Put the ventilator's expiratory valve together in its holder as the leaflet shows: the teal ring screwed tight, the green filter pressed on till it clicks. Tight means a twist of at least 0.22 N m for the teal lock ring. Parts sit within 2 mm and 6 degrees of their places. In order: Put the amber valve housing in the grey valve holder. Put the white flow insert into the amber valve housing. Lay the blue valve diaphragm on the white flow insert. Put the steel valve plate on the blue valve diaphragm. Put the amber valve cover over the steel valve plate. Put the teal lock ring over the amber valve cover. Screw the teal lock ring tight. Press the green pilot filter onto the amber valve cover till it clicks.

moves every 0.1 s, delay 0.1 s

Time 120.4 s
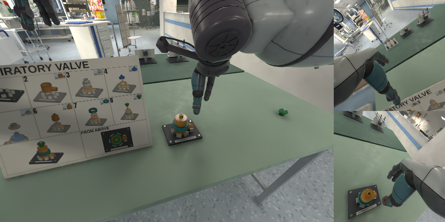C538 R532562339500600500540500592066t521515653i534601654m509602654e636510303 L413507357500600500525500403119t521514652i530370654m506370654e359527269

R563501514500491500500e560544445
R563501514500492500500
R563502515500492500500
R563501514501491500500
R563500513501491500500
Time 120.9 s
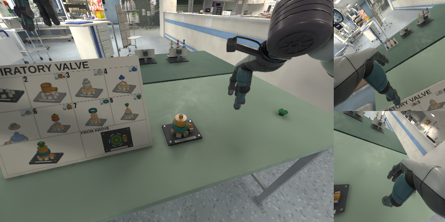C538 R565562346500600500525500597066t521515653i534601654m509602654e661531272 L413508357500600500525500403119t521514652i530370654m506370654e359527269

R564500514500492500500
R563501514500492500500
R563501515500492500500
R563501514501491500500
R563501514501491500500
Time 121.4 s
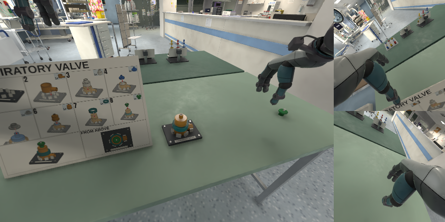C538 R598563354500600499509501600066t521515653i534601654m509602654e671542247 L413508357500600500525500403119t521514652i530370654m506370654e359527269

R562503514501492500500e505515469
R561510514500492500500e504513475
R555518512500492500500e503511477
R539528508500494500500e502508481
R521531505501497500500e501507486
